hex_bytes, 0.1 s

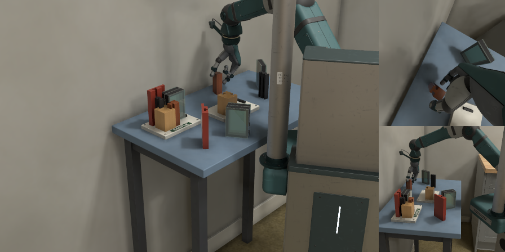R 92 717 1851, -56 80 -22, 71 60 37, 31, tips 15 15 124, 15 78 125, 6 43 74. Base. Camera 781, -1 44 90, 100 2 0

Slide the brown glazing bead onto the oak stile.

800800800800800800C1F8018268008007E0800800800800800800800
